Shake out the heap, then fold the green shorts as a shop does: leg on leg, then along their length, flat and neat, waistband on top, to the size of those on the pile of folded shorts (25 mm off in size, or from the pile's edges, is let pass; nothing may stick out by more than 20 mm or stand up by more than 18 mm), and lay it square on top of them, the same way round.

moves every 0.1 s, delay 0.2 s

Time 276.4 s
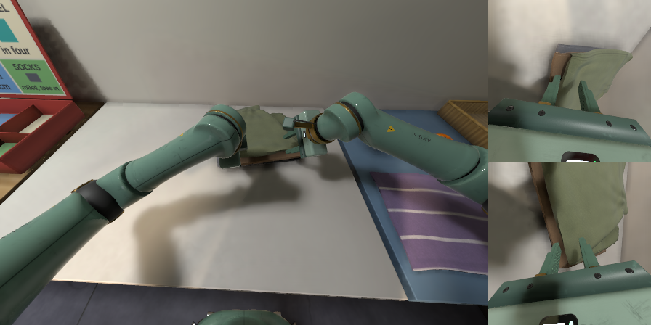C550 R535596349472584546486449585033e608560285 L491597342503586552486449585033e429580293 E500550

R496500514485502494500 L502500514484499499500
R496500514485502494497 L502501514485499499497
R497502512485501494500 L501502512485499499500
R497504509486501495500 L499504509485500498500
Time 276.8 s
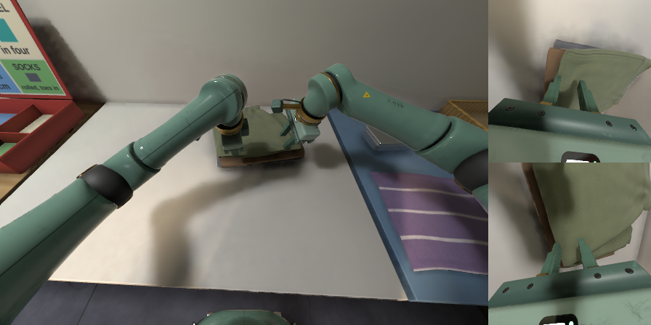C550 R533597354481595525484472595030e596553294 L492597348504596529485472595030e435573298 E500550

R498509506489501496500 L499509506488500498500
R499512504492500498500 L499512503492500499500
R500508502 L500508501496500499500
R500502500
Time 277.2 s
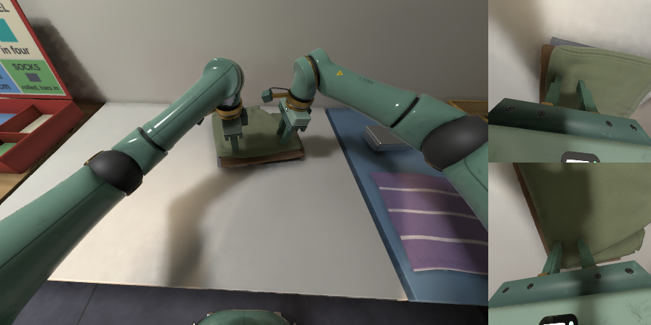C550 R532600358487599505484493598030e585550300 L493601352506599508484493598030e440569299 E500550

L500500499
R501499499500500499500
hold
hold
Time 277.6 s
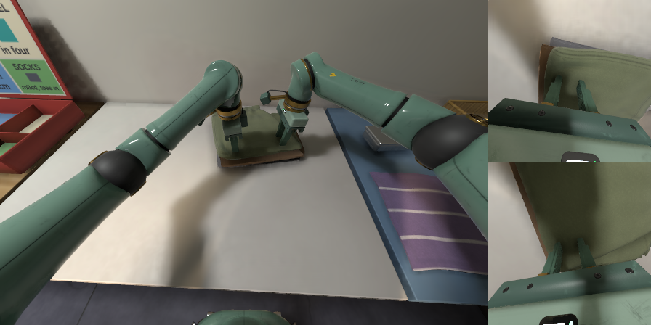C550 R532602358487599503484495599030e584550300 L492602352506600506484495599030e440569299 E500550

hold
R500500500
R499501500 L500501500
R499502499
L500501499
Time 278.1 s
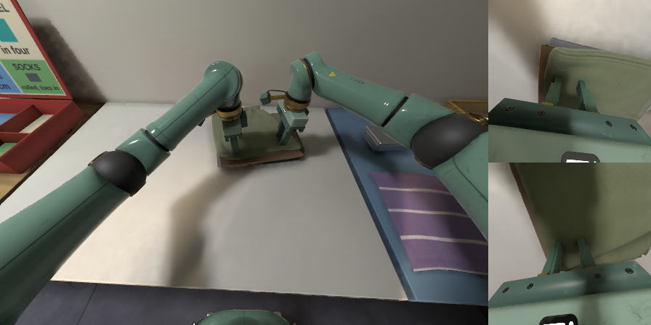C550 R532602358488599503484495599030e584550300 L492602352506600506484495599030e441569299 E500550

R500501500
R500501500
R500502499 L500501500
hold
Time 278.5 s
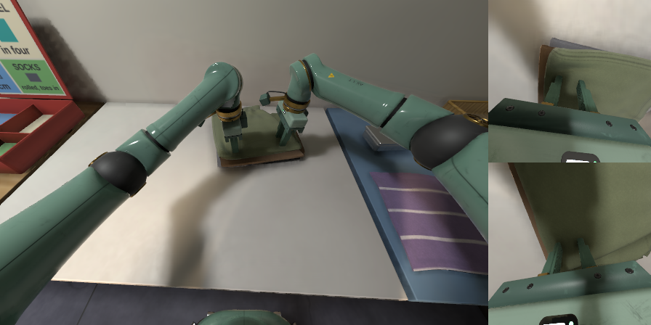C550 R532603358488599503484495599030e584551300 L492603352506600506484495599030e441570299 E500550

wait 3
R500501500
hold
L500501500
R500501499 L501501499
R500501498 L501501497
R501501497 L501501496
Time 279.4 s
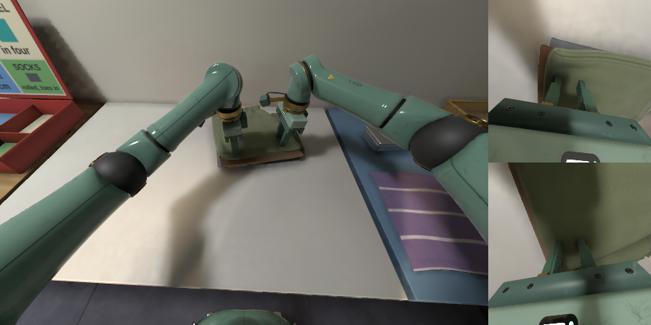C550 R532603358488599503484495599030e584551300 L493603352506600506484495599030e441570299 E500550

R501501496 L502500496
R502501496 L502500496
R502501496 L502501496
R501501496 L501501496
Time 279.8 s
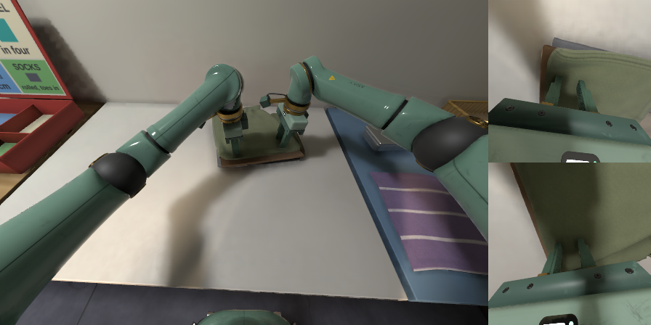C550 R532603357488599503484495599030e585551299 L493603351506600506484495598029e440570299 E500550

R501501496 L501501496
R501501496 L502501496
hold
hold
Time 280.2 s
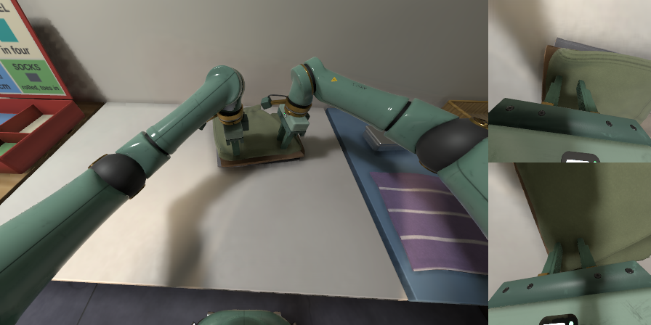C550 R533604356488599503484495599030e587552299 L494603349506600507484495599029e440571299 E500550

L500500499
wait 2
R501501499499500500500 L500501499499500500500
R500501499497500500500 L500502499497500500500
R500502500496500499500 L501502500496500499500
R500502500495500499500 L501501499495500499500
